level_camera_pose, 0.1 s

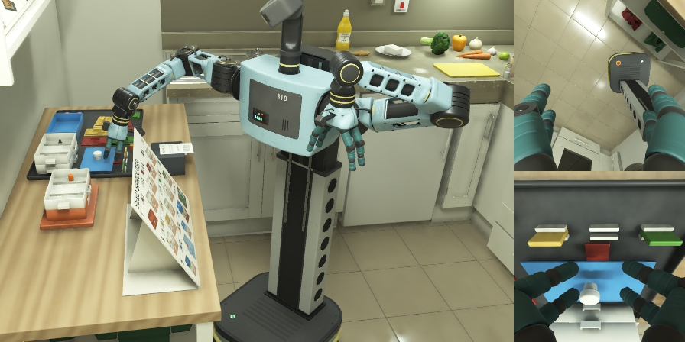R -479 894 1669, -30 95 -4, 15 0 -99, 44, tips 19 -29 113, 19 32 117, -19 32 117, -19 -31 117. L 221 602 1177, 0 100 0, -71 0 70, 112, tips 19 66 131, 19 -66 131, -19 -66 131, -19 66 131. Base. Camera 927, 2 49 87, 100 -4 0
R380723667470595496515500401044t500500500i500500500m500500500r500500500 L555651544500600500429500570112t500500500i500500500m500500500r500500500 B500500500

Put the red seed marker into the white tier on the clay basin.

R380726668469595496515500401038t500502498i500496495m500495495r500504495
